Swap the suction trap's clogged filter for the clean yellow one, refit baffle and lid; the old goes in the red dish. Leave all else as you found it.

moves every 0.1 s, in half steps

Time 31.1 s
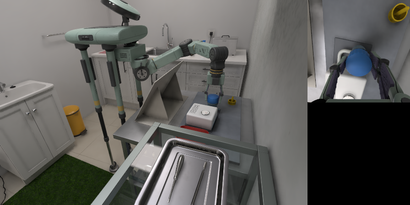C529 R576610450500600500597500474060e555555538

hold
R500500502500496500500
R500498502500508500500
R500498500500548500500
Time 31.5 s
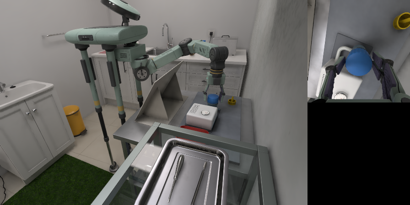C529 R576610450500600500598500481070e555554538

R500500498500588500500
R500502500500606500500e512530498
R500500500500610500500
R500500500500608500500
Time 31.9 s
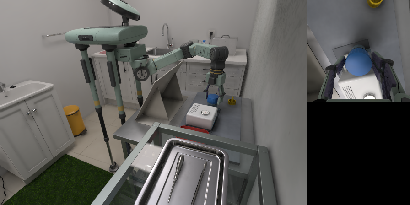C529 R576610450500600500568500426070e557560538

R500500500500608500500
R500502500500608500500
R500500500500610500500
R500500500500612500500e509528492
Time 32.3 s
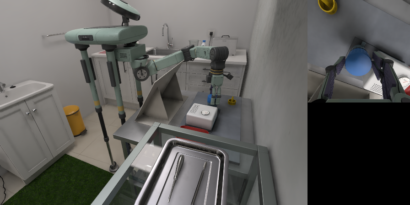C529 R576610450500600500482500402070e559565538

R500500500500610498500
R500502500500608500500e500498498
R500500500500608500500
R500498500500610500500
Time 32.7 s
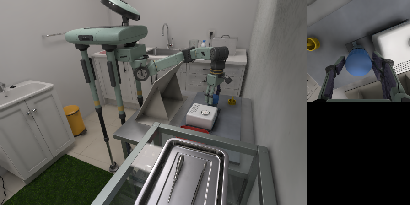C529 R576610450500600500414500448070e559567537

R500500500500608500500e502504498
R500502500500608500500e496484501
R500500500500606500500
R500498500500608500500
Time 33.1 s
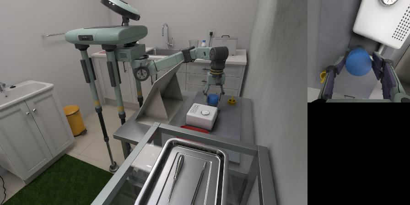C529 R576610450500600500404500528070e559567537

R500500500500610500500e500500502
R500502500498608500500e497488505
R500500500500602500500
R500500500500564500500
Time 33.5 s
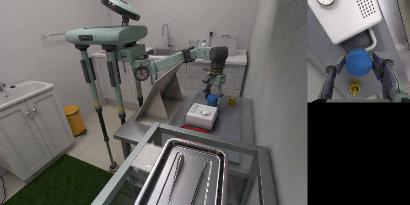C529 R576610450500600500454500589070e559567537

hold
R500500500500502500500
hold
R500500500500500500460
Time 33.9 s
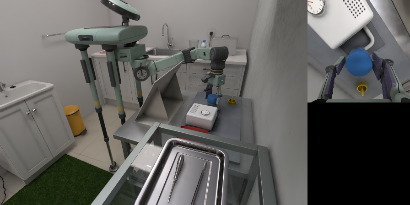C529 R576610450500600500463500593070e559568537

R500500500500500500460
R500500500500500500460
R500500500500500500460
R502500500500500500460
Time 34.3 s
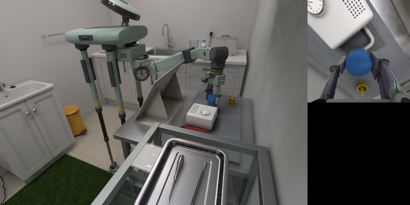C529 R576610450500600500463500593058e559568537

R502500500500500500490
R500500500500492500490
R500500500500454500490
R500500500500414500500
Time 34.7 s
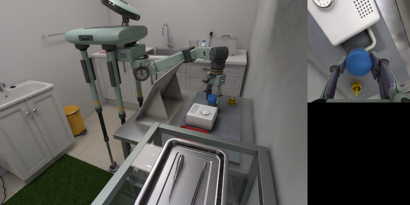C529 R576610450500600500442500581058e559567537

R500498500500398500500
R500498500500398500500
R500498500500394500500
R500498500500394500500
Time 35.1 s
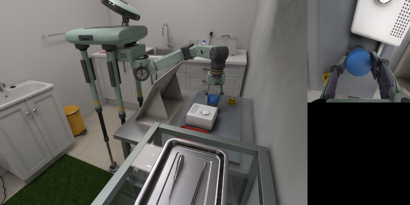C529 R576610450500600500403500525058e558562538

R500498500500396500500
R500498500500394500500
R500498500500394500500e494482499
R498498500502394500500e500500498
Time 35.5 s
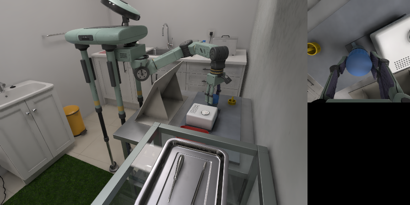C529 R576610450500600500421500439058e556557538

R498496500500396500500
R498496498500396500500e500498498
R498496498502392500500e503506495
R498496498500396500500
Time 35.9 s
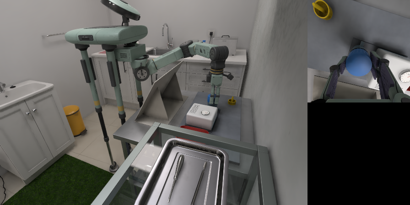C529 R576610450500600500488500401058e556558538

R498496498500396500500e498494498
R498496498500394500500e499498496
R498496498500394500500
R498496498500396500500e501502496
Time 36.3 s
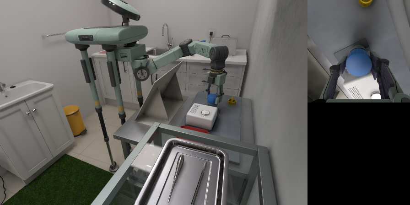C529 R576609451501600500563500422058e555556538

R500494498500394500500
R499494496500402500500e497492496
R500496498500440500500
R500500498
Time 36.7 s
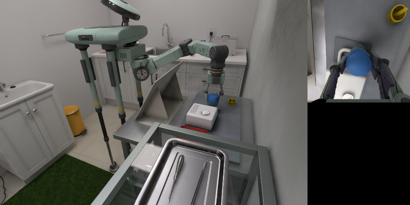C529 R576609450500600500595500468058e555555538

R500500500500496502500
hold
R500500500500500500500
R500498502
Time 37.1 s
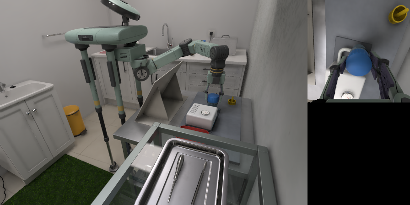C529 R576609450500600500595500469058e555555537

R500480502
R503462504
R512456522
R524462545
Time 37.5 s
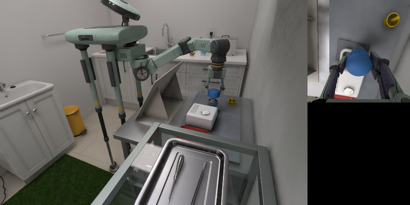C529 R577601454500600500595500469059e554552539

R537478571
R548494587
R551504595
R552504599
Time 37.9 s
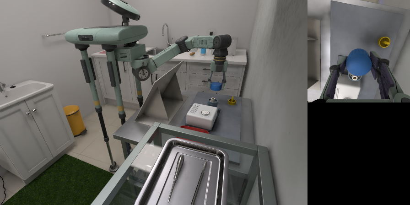C529 R587600473500600500595500469058e551552553

R552504599
R549510595
R542538580e493530552
R533568563
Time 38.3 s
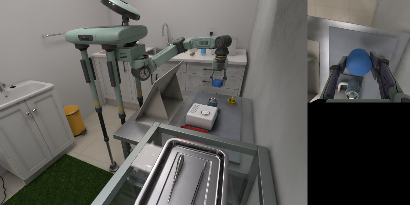C529 R596603491500600500595500469058e548556566

R518590533
R506594511
R500576500
R500556500
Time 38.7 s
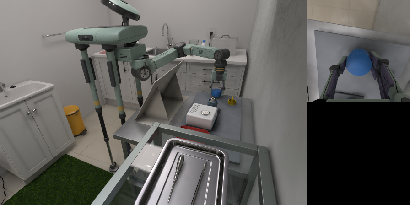C529 R598624495500600501595501469058e549565571

R500534500
R498520498
R498508500
R500506500500500500518
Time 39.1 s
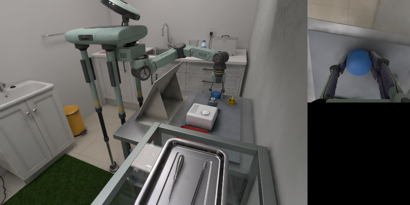C529 R598627495500600500595500469058e549567572

hold
hold
hold
hold
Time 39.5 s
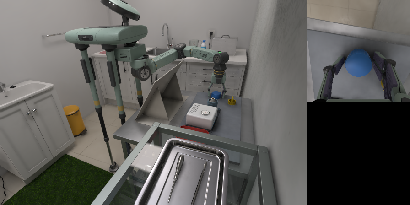C529 R598628495500600500595500469076e549567571

hold
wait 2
R500482500
R500460500
R500436500
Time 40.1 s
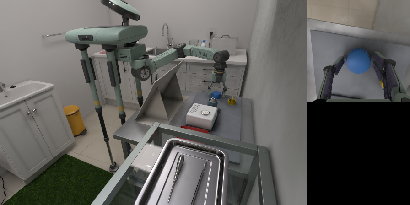C529 R598624495500600500595500469076e549565571

R498418498
R494410489
R488410476500500500460e497464472
R473436448500500500460
